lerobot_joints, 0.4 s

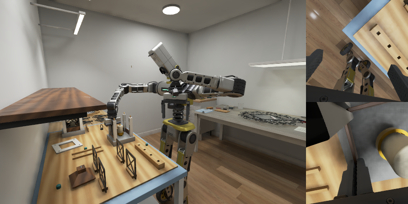R joints 92 25 -114 79 -84 68 -37, 506 -128 83, 0 0 -100, -100 0 0, 3. L joints 139 81 -121 121 -75 102 -106, 327 351 291, 0 0 -100, 56 -83 0, 110. Torso joints 483. Base. Camera 790 860 486, -54 -83 -17, -84 55 -1
{"right_j1.pos": 91.8, "right_j2.pos": 24.7, "right_j3.pos": -113.5, "right_j4.pos": 79.0, "right_j5.pos": -83.7, "right_j6.pos": 67.8, "right_j7.pos": -37.2, "right_grip.pos": 3, "left_j1.pos": 139.5, "left_j2.pos": 81.2, "left_j3.pos": -121.3, "left_j4.pos": 121.1, "left_j5.pos": -74.8, "left_j6.pos": 101.8, "left_j7.pos": -106.2, "left_grip.pos": 100, "t1.pos": 482.6, "forward.pos": 0.0, "left.pos": 0.0, "turn_left.pos": 0.0}

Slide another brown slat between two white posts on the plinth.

{"right_j1.pos": 91.7, "right_j2.pos": 24.5, "right_j3.pos": -113.5, "right_j4.pos": 78.6, "right_j5.pos": -83.5, "right_j6.pos": 68.1, "right_j7.pos": -37.4, "right_grip.pos": 13, "left_j1.pos": 139.5, "left_j2.pos": 81.2, "left_j3.pos": -121.3, "left_j4.pos": 121.0, "left_j5.pos": -74.8, "left_j6.pos": 101.8, "left_j7.pos": -106.2, "left_grip.pos": 100, "t1.pos": 482.5, "forward.pos": 0.0, "left.pos": 0.0, "turn_left.pos": 0.0}
